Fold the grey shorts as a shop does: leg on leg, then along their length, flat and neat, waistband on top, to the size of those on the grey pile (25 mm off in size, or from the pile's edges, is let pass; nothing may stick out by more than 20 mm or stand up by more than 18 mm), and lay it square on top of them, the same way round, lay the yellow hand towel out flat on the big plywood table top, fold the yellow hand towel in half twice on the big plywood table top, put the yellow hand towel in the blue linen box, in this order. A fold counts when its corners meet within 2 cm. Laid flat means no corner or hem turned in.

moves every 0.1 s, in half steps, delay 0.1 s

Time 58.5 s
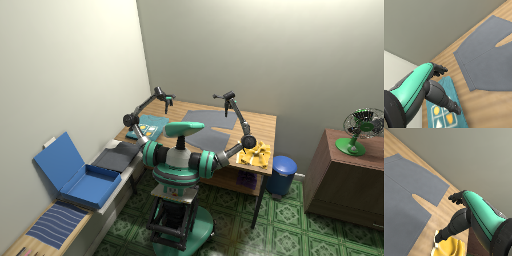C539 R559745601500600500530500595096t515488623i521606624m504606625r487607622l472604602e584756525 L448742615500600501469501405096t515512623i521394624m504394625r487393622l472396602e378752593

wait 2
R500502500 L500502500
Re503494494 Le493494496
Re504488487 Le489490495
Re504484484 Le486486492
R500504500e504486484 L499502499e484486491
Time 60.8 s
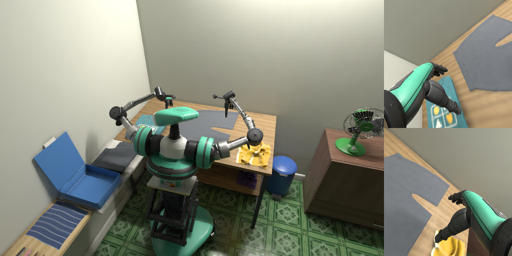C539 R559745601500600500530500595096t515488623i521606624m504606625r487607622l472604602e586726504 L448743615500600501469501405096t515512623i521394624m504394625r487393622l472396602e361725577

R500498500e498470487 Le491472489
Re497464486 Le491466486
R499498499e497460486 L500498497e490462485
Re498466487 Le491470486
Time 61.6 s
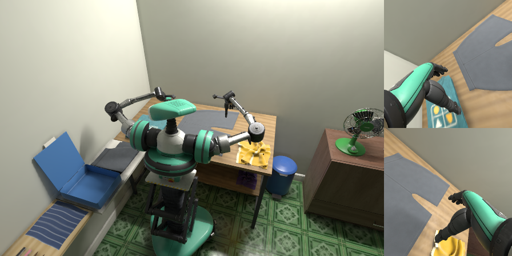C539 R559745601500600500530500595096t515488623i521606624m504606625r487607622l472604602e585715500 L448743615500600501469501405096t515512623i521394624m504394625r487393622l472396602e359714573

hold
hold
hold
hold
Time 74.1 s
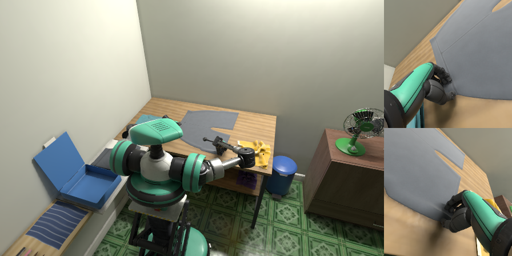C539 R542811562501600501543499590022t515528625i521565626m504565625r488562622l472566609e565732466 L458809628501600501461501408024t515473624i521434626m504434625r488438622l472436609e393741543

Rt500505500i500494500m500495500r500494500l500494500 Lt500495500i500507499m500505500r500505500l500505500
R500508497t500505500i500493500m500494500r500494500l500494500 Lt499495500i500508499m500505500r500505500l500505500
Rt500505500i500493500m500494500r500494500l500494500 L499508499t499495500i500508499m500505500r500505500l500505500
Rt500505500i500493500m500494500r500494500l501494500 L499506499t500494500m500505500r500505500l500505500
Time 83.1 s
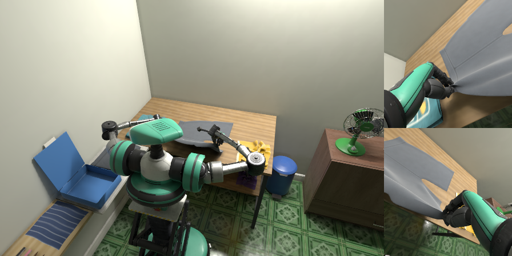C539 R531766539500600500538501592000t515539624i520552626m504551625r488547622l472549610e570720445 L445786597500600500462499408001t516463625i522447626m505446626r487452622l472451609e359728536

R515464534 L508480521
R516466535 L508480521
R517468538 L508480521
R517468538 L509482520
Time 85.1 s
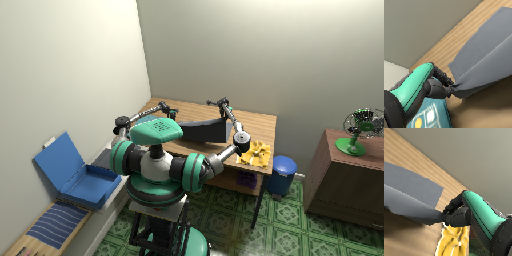C539 R548745582500600499538501592000t515539624i520552626m504551625r488547622l472549610e558712476 L454775621500600499462499407001t516463625i522447626m505446626r487453622l472451609e380726543

R503496508 L502498504
hold
L500498500
hold
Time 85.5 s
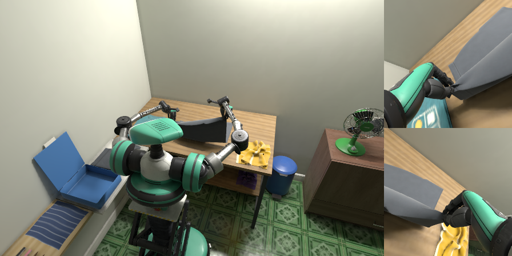C539 R549745584500600500538500592000t515539624i520552626m504551625r488547622l472549610e556711478 L455774622500600500462500407001t516463625i522447626m505446626r487453622l472451609e381726544

hold
hold
R500498497
hold
hold
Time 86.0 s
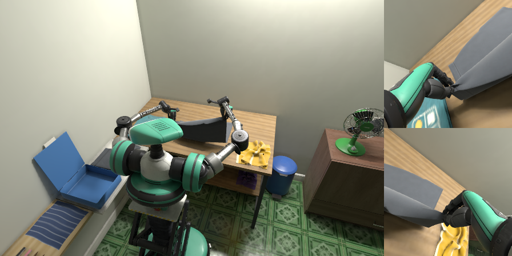C539 R549745584500600500539500592000t515539624i520552626m504551625r488547622l472549610e556711478 L455774622500600500462500407001t516463625i522447626m505446626r487453622l472451609e381726544

hold
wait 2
R498498496 L498498496 B501500500
R498498493 L497498494 B502500500
R498498493 L498500493 B504500500
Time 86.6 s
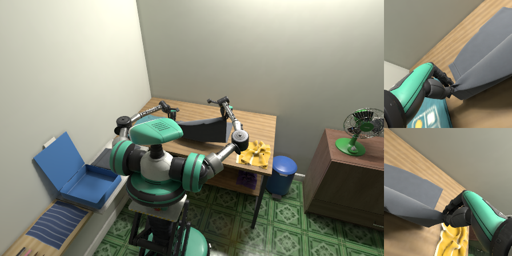C539 R549745584500600500539500592000t515539624i520552626m504551625r488547622l472549610e557711478 L455774622500600500462500407001t516463625i522447626m505446626r487453622l472451609e381726544

R497498492 L497500492e489494497 B505500500
R495498490 L495500490e489492497 B505500500
R495500487 L494498489 B506500500
R495496485 L495496485 B507500500
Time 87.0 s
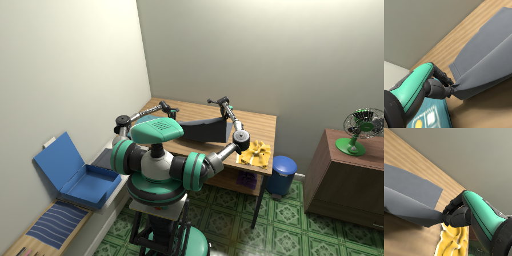C539 R549745584500600500539500592000t515539624i520552626m504551625r488547622l472549610e559711478 L455774622500600500462500407001t516463625i522447626m505446626r487453622l472451609e379724545

R495500482 L494500483 B508500500
R494500483 L494502483 B509500500
R494498480 L494500480 B511500500
R494498480m501490495 L492500479 B511500500
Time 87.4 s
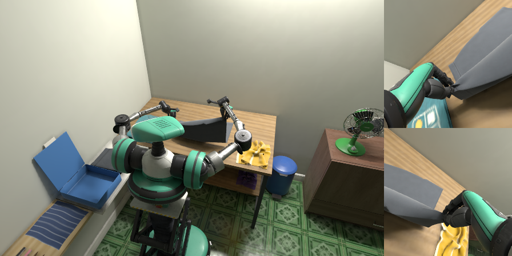C539 R549745583500600500539500592000t515539624i520552626m504551625r488547622l472549610e562711479 L455774622500600500462500407001t516463625i522447626m505446626r487453622l472451609e377724548

R492498479 L491498478 B512500500
R491498475 L491498475 B513500500
R492498473 L492498473 B513500500
R492500473i499480491 L492500473 B514500501
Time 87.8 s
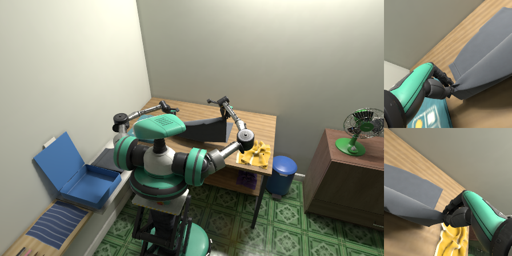C539 R549745584500600500539500592000t515539624i520552626m504551625r488547622l472549610e566711480 L455774622500600500462500407001t516463625i522447626m505446626r487453622l472451609e374724552

R491498472 L491498472 B515500501
R489498471i499479490 L491498472 B515500500
R489500471 L489500471e476494491 B515500500
R489498468e508496477 L489498468e476494491 B516500500
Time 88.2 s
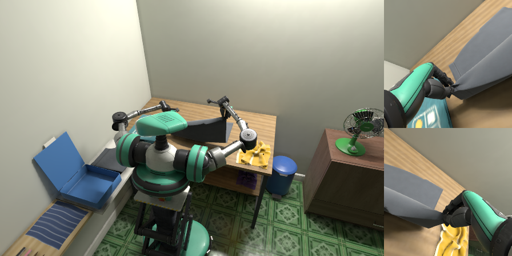C539 R549745584500600500538500592000t515540624i520552626m504551625r488547622l472549610e570712481 L455774622500600500462500407001t516463625i522447626m505446626r487453622l472451609e371724556

R489498468 L489498468e480496492 B517500500
R489498468 L488500469e479496491 B517500500
R489500468 L488500469 B517500500
R489500468 L488500466 B517500500
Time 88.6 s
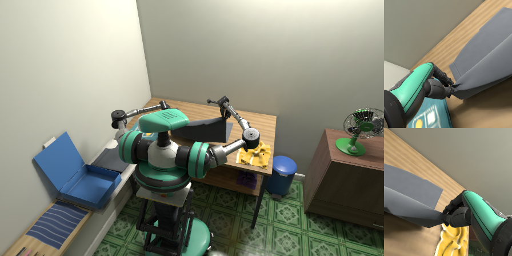C539 R549745584500600500538500592000t515540624i520552626m504551625r488547622l472549610e574712483 L455774622500600500462500407001t516463625i522447626m505446626r487453622l472451609e368723561

R488496466 L489496465 B518500500
R488498466 L491498466 B518500500
R489500468 L489498468 B518500500
R489500468 L489500468 B517500501
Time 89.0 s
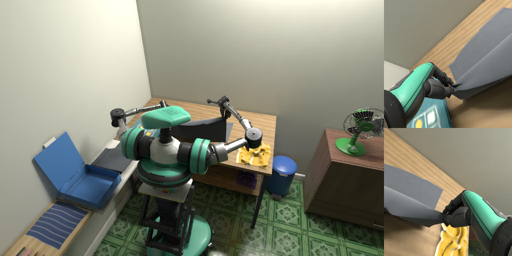C539 R549745584500600500538500592000t515540624i520552626m504551625r488547622l472549610e578713485 L455774622500600500462500407001t516463625i522447626m505446626r487453622l472451609e366723566

R488498466 L488498466 B517500501
R489498465 L488498466 B517500500
R488498466 L488498466 B517500500
R489500468 L491500469 B517500500
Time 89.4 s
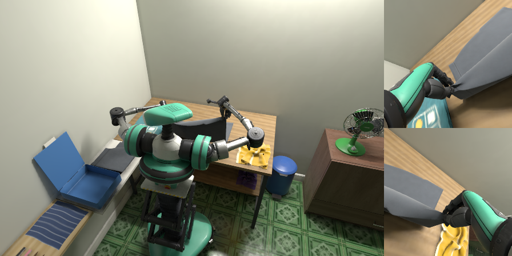C539 R549745584500600500538500592000t515540624i520552626m504551625r488547622l472549610e581714487 L454774622500600500462500407001t516463625i522447626m505446626r487453622l472451609e364724570

R491498469 L491500469 B517500500
R491498469 L491500469 B516500500
R489498471 L489500471e486496489 B516500500
R489498471 L489498471e486494489 B515500500
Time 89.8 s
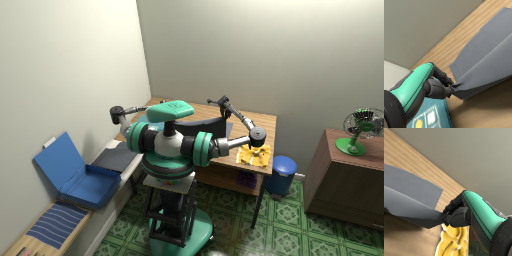C539 R549745584500600500538500592000t515540624i520552626m504551625r488547622l472549610e584715489 L455774622500600500462500407001t516463625i522447626m505446626r487453622l472451609e363724573

R491498472 L491498472e486496489 B514500500
R492500473 L491500472 B514500500
R491498475 L491498475 B514500500
R491500478 L491500478 B512500500
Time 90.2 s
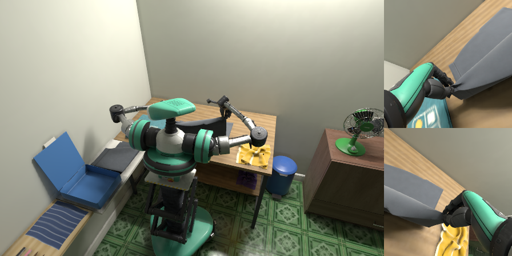C539 R549745584500600500538500592000t515540624i520552626m504551625r488547622l472549610e587717491 L454774622500600500462500407001t516463625i522447626m505446626r487453622l472451609e362723578

R492498479 L492500479 B511500500
R492498476 L494498478 B511500501
R492498479 L494498480 B510500501
R494500483 L494498483 B509500500
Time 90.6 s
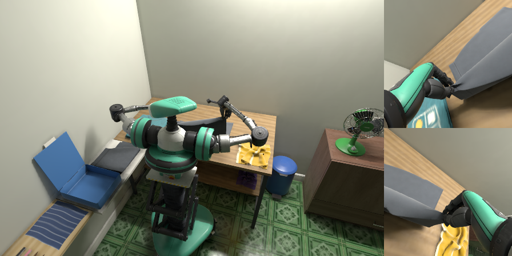C539 R549745584500600500538500592000t515540624i520552626m504551625r488547622l472549610e588717493 L454774622500600500463500407001t516463625i522447626m505446626r487453622l472451609e361724580

R495498485 L494498483 B508500500
R495498485 L495498485 B508500500
R495498487 L495500487 B507500500
R497500492 L495500490 B505500500
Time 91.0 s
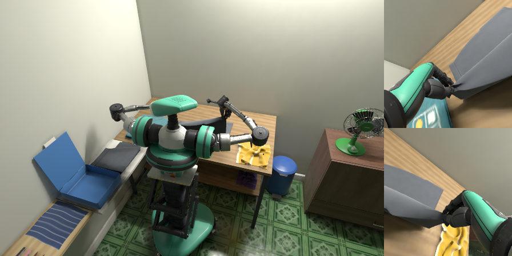C539 R549745584500600500538500592000t515540624i520552626m504551625r488547622l472549610e589718494 L454774622500600500463500407001t516463625i522447626m505446626r487453622l472451609e360724582

R498500493 L497500492 B504500500
R497498492 L498498493 B503500500
R498498493 L498498496 B502500500
hold
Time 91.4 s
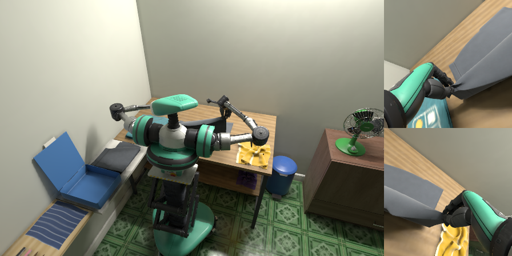C539 R549745584500600500538500592000t515540624i520552626m504551625r488547622l472549610e590718495 L454774623500600500463500407001t516463625i522447626m505446626r487453622l472451609e360724583

hold
hold
hold
hold
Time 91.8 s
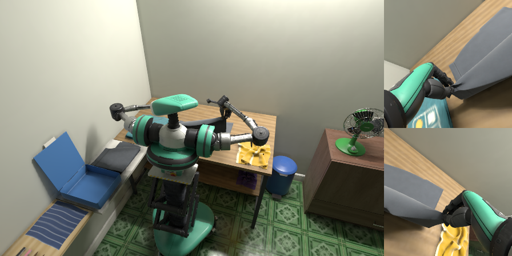C539 R549745584500600500538500592000t515540624i520552626m504551625r488547622l472549610e590718494 L454774622500600500463500407001t516463625i522447626m505446626r487453622l472451609e360724583

hold
hold
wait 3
R503500506 L502500504
R507500513499500501500 L504500507499500501500
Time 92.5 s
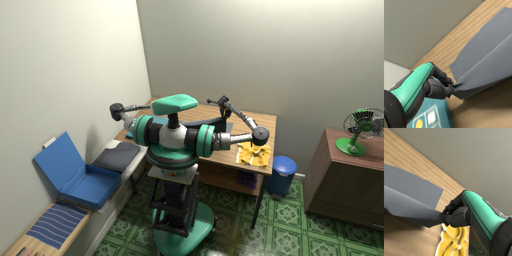C539 R549745584500600500538500592000t515540624i520552626m504551625r488547622l472549610e590718495 L454774623500600500462500407001t516463625i522447626m505446626r487453622l472451609e360724583

R510500521496500502500 L506500511496500502500
R514500529494500503500 L509500517494500503500
R518504536494500503500 L509502522493500502500
R521506542493502502500 L511502524493500502500
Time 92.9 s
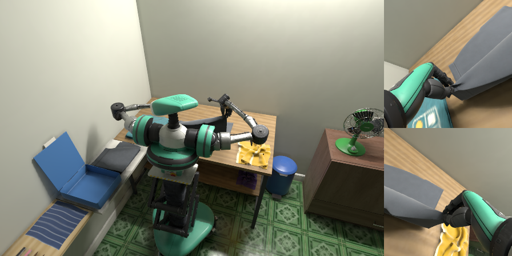C539 R551745589498600497538504592000t515540624i520552626m504551625r488547622l472549610e589717500 L456775625498600497463496407001t516463625i522447626m505446626r487453622l472451609e363724586

R521508542493502502500 L512504525494500503500
R520508543494500503500 L512504525493502504500
R521508542494500503500 L511506524492502503500
R519510541493500504500 L511506524493500502500
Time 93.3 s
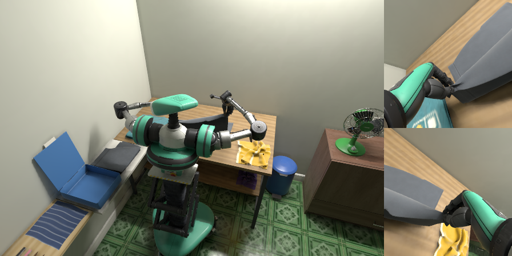C539 R555747597497600492538509592000t515540624i520552626m504551625r488547622l472549610e589716506 L458775630496600492462491408001t516463625i522447626m505447626r487453622l472451609e367724589

R519512541494500503500 L511506524493500502500
R519512541493500502500e491490533 L511506524493500504500
R518514539493502502500 L509508522493500504500
R517516541494500503500 L508510524494500503500
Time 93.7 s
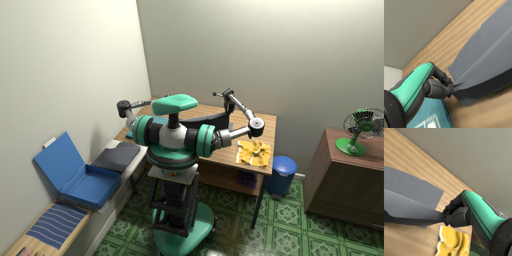C539 R559750607494599485538516591000t515540624i520552626m504551625r488547622l472549610e587715515 L460777636494599485462484409001t516463625i522447626m505447626r487453622l472451609e373724593

R515522539494500503500 L508512524493500502500
R517524538494500503500 L509514522492500503500
R518526536496500502500 L509516522493500504500e526496513
R518528536496500502500 L510516521494500503500
